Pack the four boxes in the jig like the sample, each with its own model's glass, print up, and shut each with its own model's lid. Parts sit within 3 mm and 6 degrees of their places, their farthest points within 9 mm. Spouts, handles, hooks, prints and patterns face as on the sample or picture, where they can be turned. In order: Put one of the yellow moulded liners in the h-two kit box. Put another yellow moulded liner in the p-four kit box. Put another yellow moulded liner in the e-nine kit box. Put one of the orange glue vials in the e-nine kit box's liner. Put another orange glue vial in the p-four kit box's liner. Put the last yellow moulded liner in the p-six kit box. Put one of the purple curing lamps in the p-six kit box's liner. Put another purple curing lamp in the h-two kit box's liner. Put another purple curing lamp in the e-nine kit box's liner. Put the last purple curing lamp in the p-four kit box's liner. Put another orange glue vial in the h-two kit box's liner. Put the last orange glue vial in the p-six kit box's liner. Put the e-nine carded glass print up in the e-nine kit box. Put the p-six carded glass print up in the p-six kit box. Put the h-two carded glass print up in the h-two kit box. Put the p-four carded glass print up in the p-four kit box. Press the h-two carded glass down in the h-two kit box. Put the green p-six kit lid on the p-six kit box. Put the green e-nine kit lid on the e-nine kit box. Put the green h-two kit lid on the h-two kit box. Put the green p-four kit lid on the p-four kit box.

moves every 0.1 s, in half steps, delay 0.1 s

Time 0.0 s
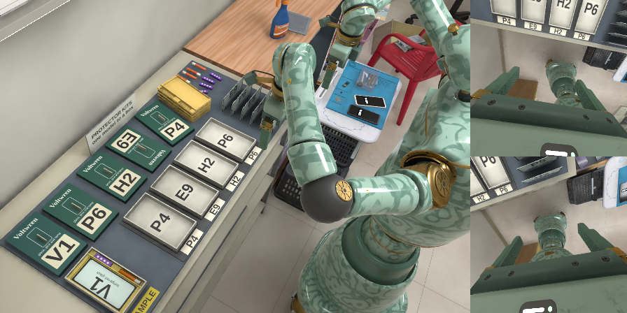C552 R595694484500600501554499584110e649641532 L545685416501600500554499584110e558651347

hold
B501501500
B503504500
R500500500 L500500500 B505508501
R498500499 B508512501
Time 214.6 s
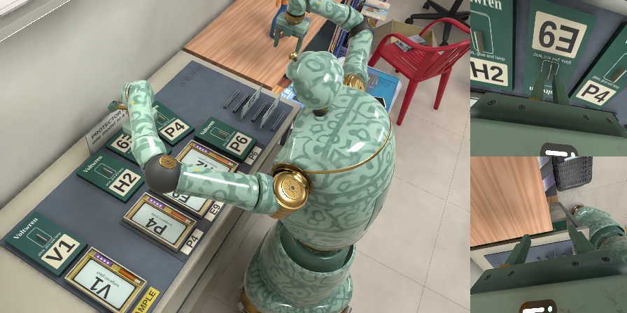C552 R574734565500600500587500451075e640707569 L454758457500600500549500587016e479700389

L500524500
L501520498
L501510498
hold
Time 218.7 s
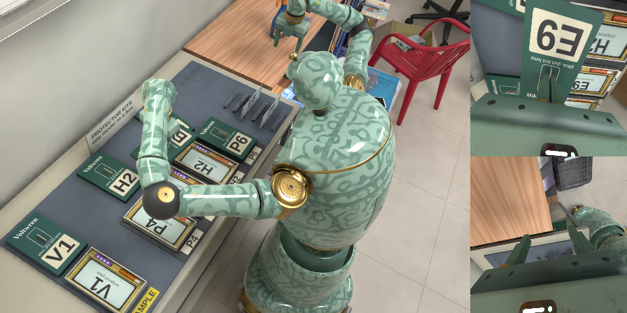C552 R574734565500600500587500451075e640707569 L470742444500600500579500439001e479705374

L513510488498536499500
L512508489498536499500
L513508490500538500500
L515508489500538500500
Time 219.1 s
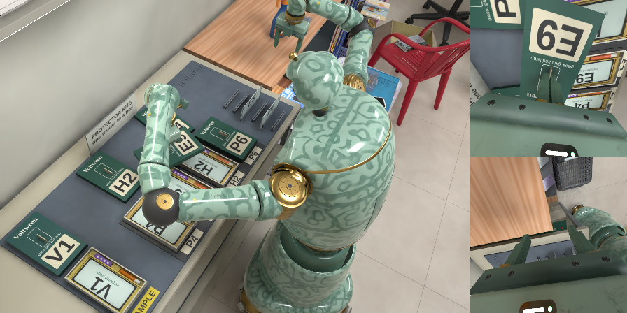C552 R574734565500600500587500451075e640707569 L473744441500600500559500419001e479708372

L513510488500536500500
L513510490500536500500
L515510489500536500500
L513508488500536500500e501522493
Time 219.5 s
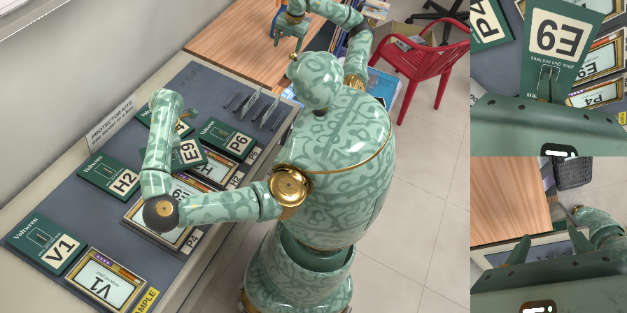C552 R574734565500600500587500451075e640707569 L476747439500600500534500406001e479712370

L513508488500536500500e502516488
L513510490500536500500e503504490
L513510490498536499500
L515510489498538499500
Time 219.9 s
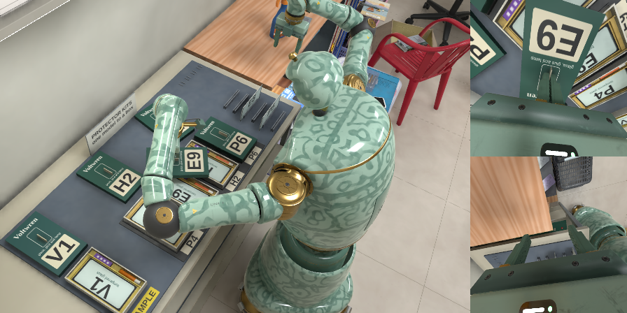C552 R574734565500600500587500451075e640707569 L479749437500600500507500400001e480715367

L513510488500538500500
L512508489500536500500
L513508490500536500500e503502490
L515510489500536500500
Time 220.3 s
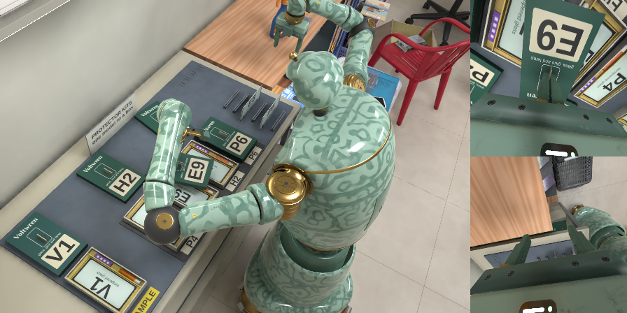C552 R574734565500600500587500451075e640707569 L481751434500600500478500402001e481718365

L513510488500536500500
L511508491500530500500
L508504494500522500500
L505502497500514500500
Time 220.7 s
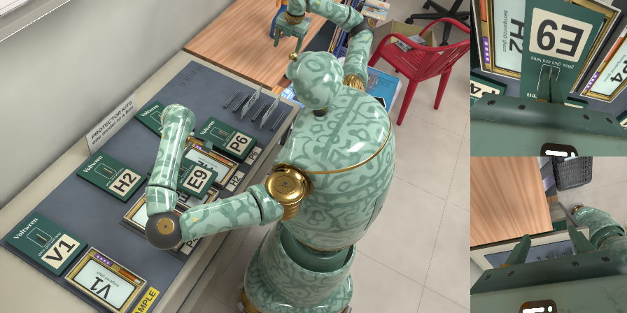C552 R574734565500600500587500451075e640707569 L484753432500600500455500411001e481720363

hold
hold
hold
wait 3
L505502481496500499500
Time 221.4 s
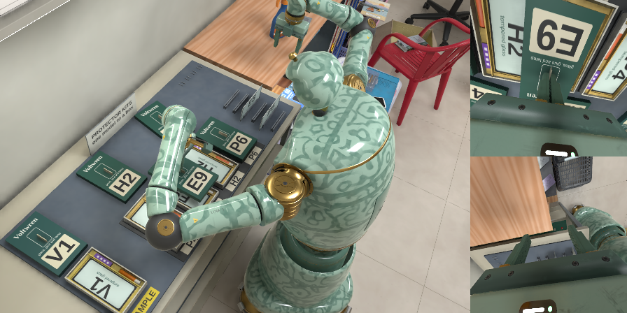C552 R574734565500600500587500451075e640707569 L484753432500600500451500413001e481720363

L508504462493500499500
L509504458493500499500e515482463
L507504464493500499500
L504508480
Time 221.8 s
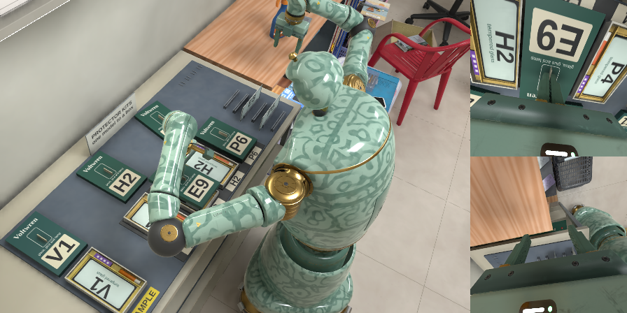C552 R574734565500600500587500451075e640707569 L485754425500600496451496413001e484718358

L502512494
L502508494
L505504488501500498500
L505504488507500498500
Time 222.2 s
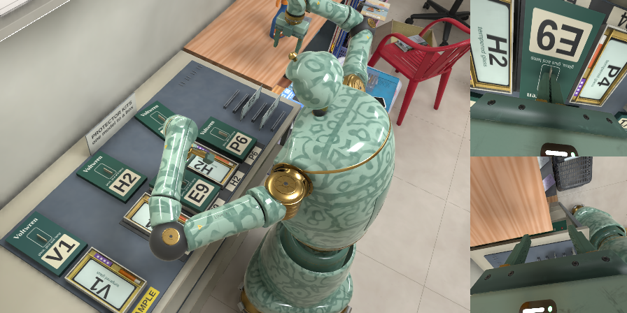C552 R574734565500600500587500451075e640707569 L486756423501600494451495413001e485718355

L504506493511500499500
L502506494508500499500
L501508496
L501508498
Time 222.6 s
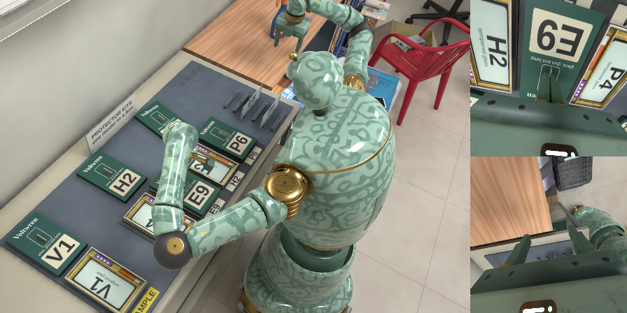C552 R574734565500600500587500451075e640707569 L486757422500600501451501413002e487721351

L502508501
hold
hold
hold
L500500500
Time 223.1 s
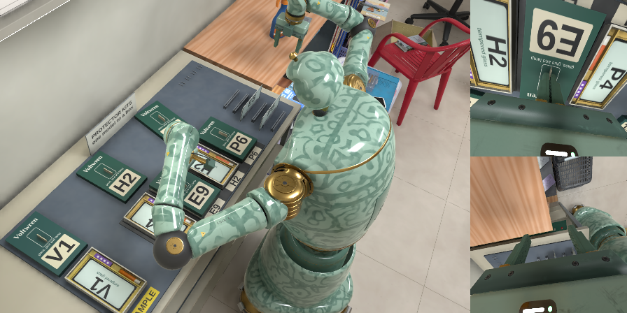C552 R574734565500600500587500451075e640707569 L486757422499600501451501413002e487721351

L499496502
L499496502
L500500500
L500504500
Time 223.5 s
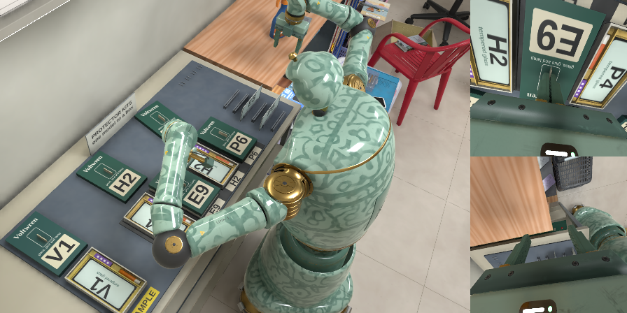C552 R574734565500600500587500451075e640707569 L486757422501600501451501413002e487720352

L500508500
hold
hold
hold
L501508498
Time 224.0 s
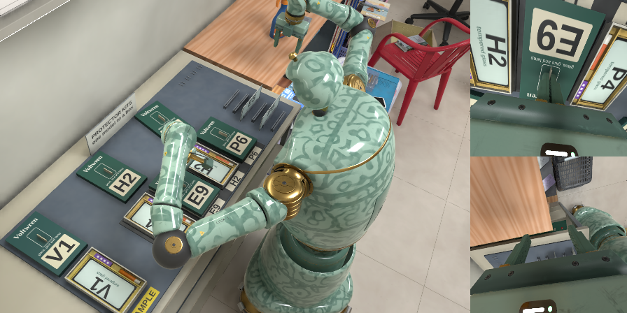C552 R574734565500600500587500451075e640707569 L486758422501600501451501413001e487721352

L501514498
L500516500
L500516500
L500514500
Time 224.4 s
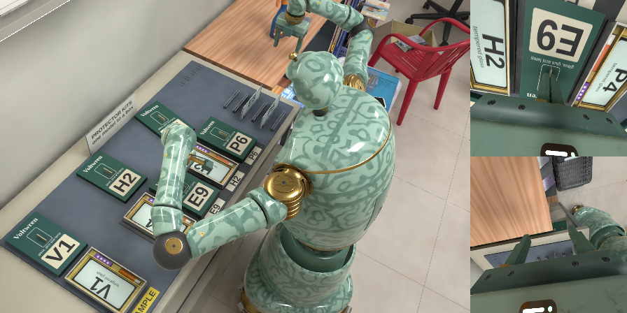C552 R574734565500600500587500451075e640707569 L486760422501600501451501413002e487722351

hold
hold
L501506498
L501502498500500500523
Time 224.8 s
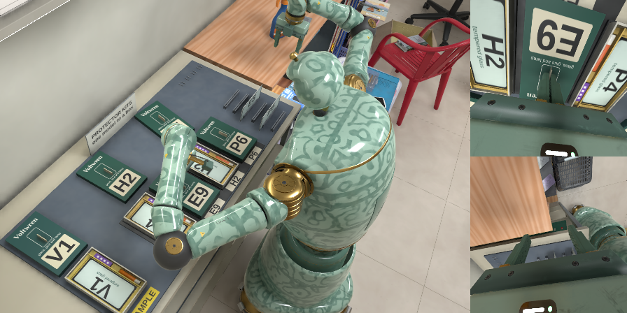C552 R574734565500600500587500451075e640707569 L486760422501600501451501413001e487722352

L503500500
hold
hold
L500496500
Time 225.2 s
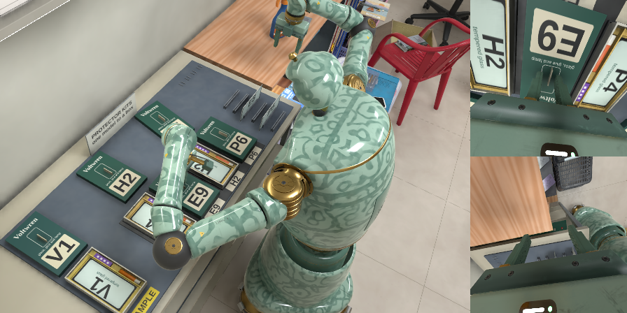C552 R574734565500600500587500451075e640707569 L486760422501600500451501413024e487722352

L498478499
L492460501
L462462507
L429474513500500500522
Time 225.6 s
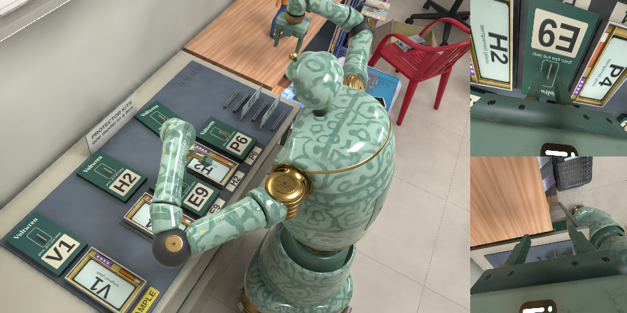C552 R574733565500600500587500451075e640707569 L484755423501600501451501413024e487720352

L408486516
L402490517
L402490517
L402490517499500504500e481494547
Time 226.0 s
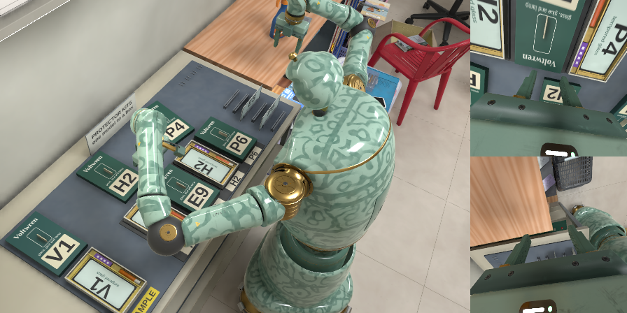C552 R574734565500600500587500451075e640707569 L464751426502600501451502413046e483719359

L401492518e481492554
L402496517
L408502516
L415508517
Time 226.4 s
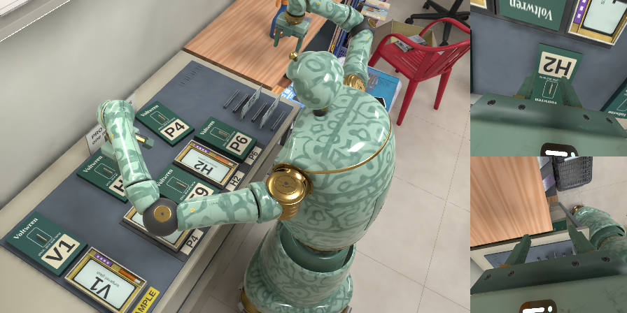C552 R574734565500600500587500451075e640707569 L442750431501600500451501413046e479718371

L429512513
L445512509
L464508506
L479506503499500502500
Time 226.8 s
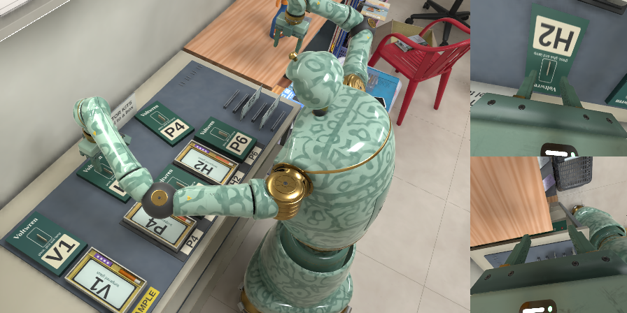C552 R574734565500600500587500451075e640707569 L428753433501600501451501413046e477720383

hold
L497500500
hold
hold
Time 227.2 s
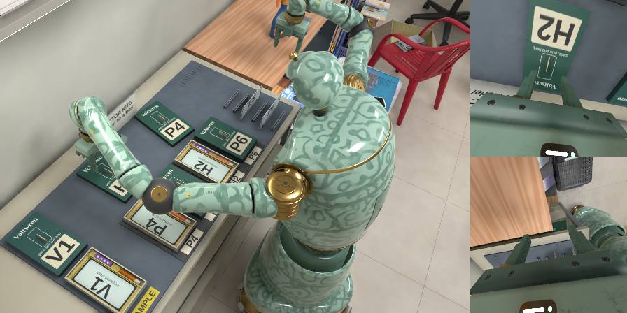C552 R574734565500600500587500451075e640707569 L426753434501600500451500413046e476720387

hold
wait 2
L508508499500500500470
L516518500
L514520499
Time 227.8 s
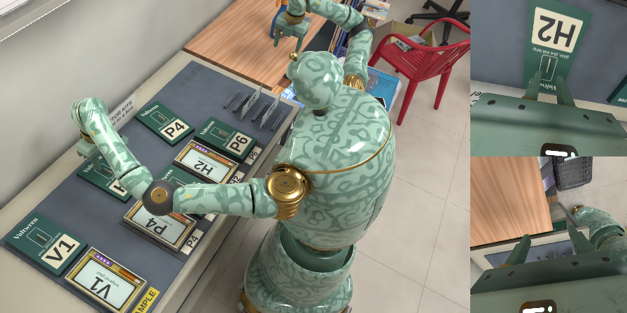C552 R574734565500600500587500451075e640707569 L427755434500600500451500413017e476721386

L511518499
L507520501
L503524500
L501524498
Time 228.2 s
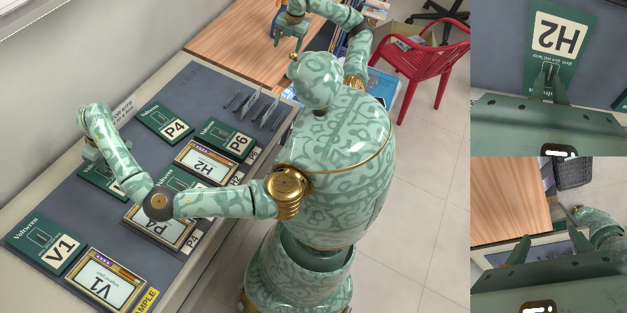C552 R574734565500600500587500451075e640707569 L429759434500600500451500413016e477724383

L500520500
hold
L501502498
hold
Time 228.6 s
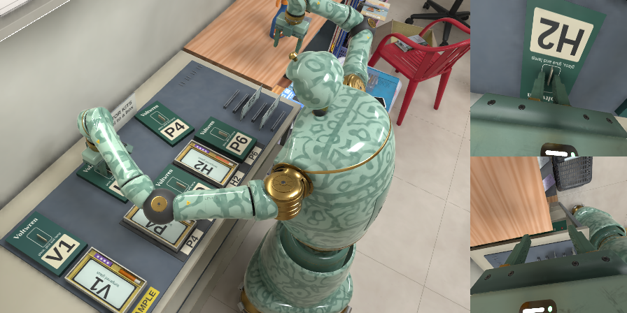C552 R574734565500600500587500451075e640707569 L429763434501600500451500413016e477727383

L501500498502500501484
hold
L502498501
hold
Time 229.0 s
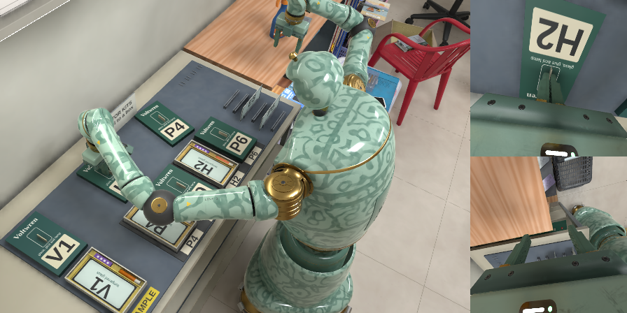C552 R574734565500600500587500451075e640707569 L429763434500600500451500413002e477727382

L500486500
L501462498
L520448507
L553452518
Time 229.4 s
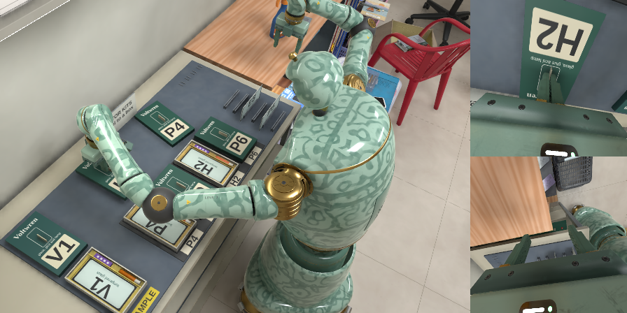C552 R574734565500600500587500451075e640707569 L430758434500600500451500413001e477725383

L578462529
L592472533
L601482535
L602486537
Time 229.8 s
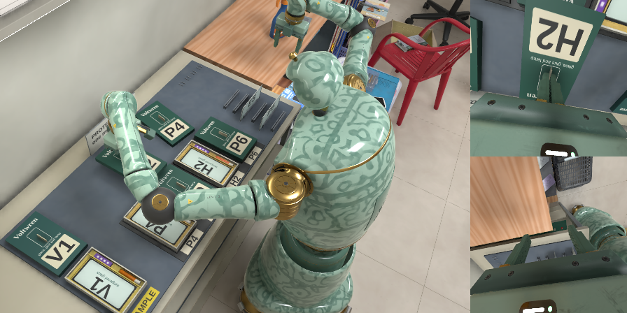C552 R574734565500600500587500451075e640707569 L447751440499600500451500413001e477719379

L604490538
L606494539
L606498539
L604502538
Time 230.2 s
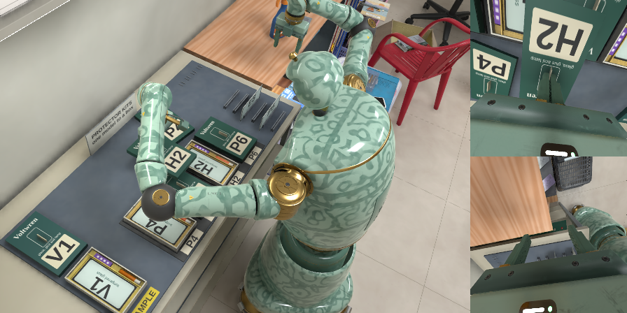C552 R574734565500600500587500451075e640707569 L469749449499600500451500413001e477715379

L600508537
L597512537
L586514531
L570514525
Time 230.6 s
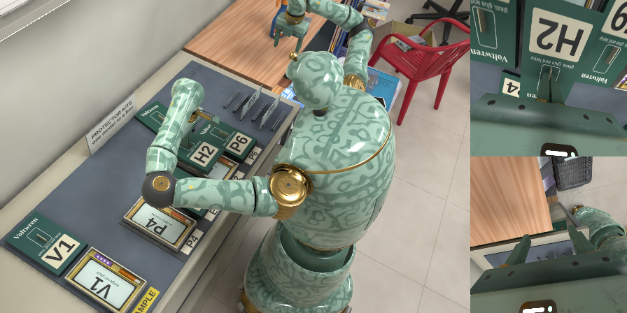C552 R574734565500600500587500451075e640707569 L490751456500600499451499413001e477712386

L553512518
L535508511
L519502505
L507500504
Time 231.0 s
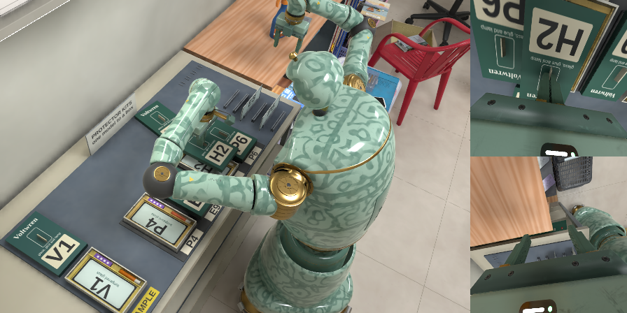C552 R574734565500600500587500451075e640707569 L500753460500600499451500413001e476711392

hold
hold
hold
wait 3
L504502477497500500500
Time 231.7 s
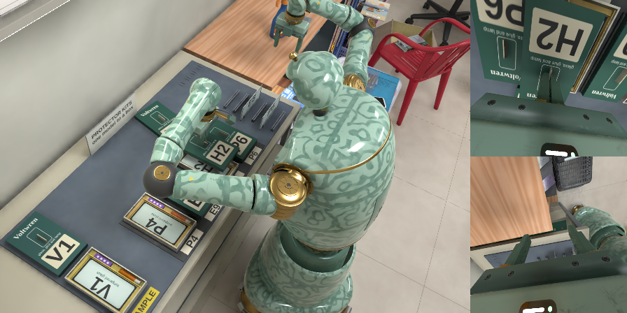C552 R574734565500600500587500451075e640707569 L501753460500600500451500413001e476711393

L505504457492500501500
L505504454492500501500
L504506464493500499500
L502510479
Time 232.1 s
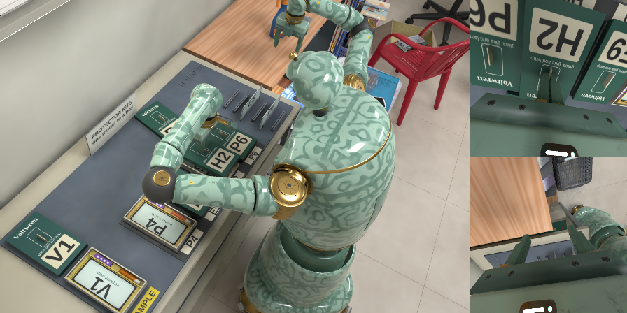C552 R574734565500600500587500451075e640707569 L501755452500600495451496413001e477710388

L502512491497500500500
L502508491
L505504488e500512494
L503504490506500500500e498520480
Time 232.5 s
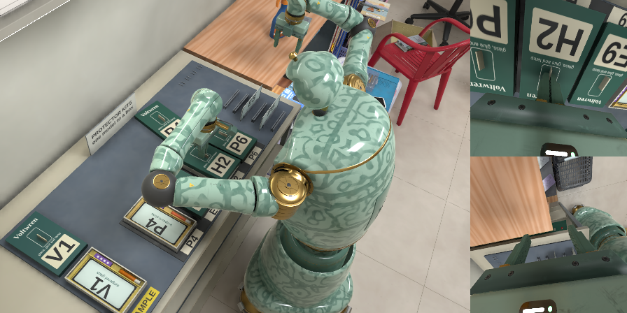C552 R574734565500600500587500451075e640707569 L502757450500600493451494413001e477711386

L504504493513500498500
L504506495510500498500
L503508497
L503508500
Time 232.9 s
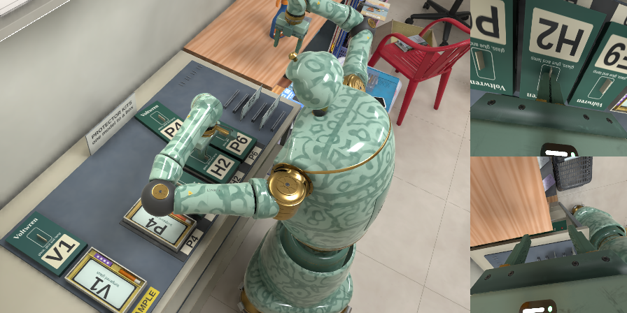C552 R574734565500600500587500451075e640707569 L502757449499600500451500413002e477715382

L502506501
L502506501
hold
hold
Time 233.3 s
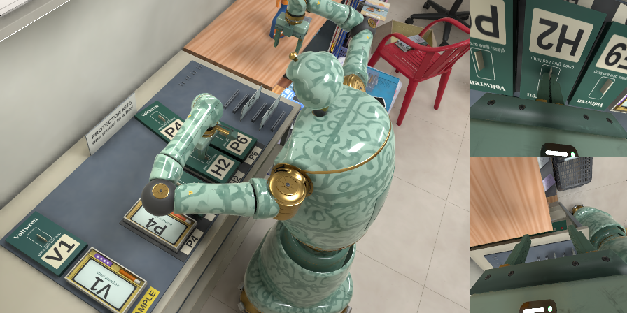C552 R574734565500600500587500451075e640707569 L502758449499600500451499413002e477715383

L500500500
L498496499
L498496499
L498498499
